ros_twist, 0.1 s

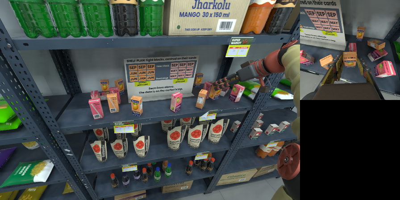R 568 -292 127, 71 18 -68, 26 -97 1, 45. Base. Head -10 32. Camera 63 173 396, 83 -15 -53, -17 -98 0

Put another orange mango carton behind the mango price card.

twist: {linear: {x: -0.006, y: 0.018, z: 0.063}, angular: {x: -0.10, y: -0.13, z: -0.09}}
gripper: {position: 0.036}
cmd_vel: {linear: {x: 0.000, y: 0.000}, angular: {z: 0.00}}
head: {pan: 0.00, tilt: 0.00}
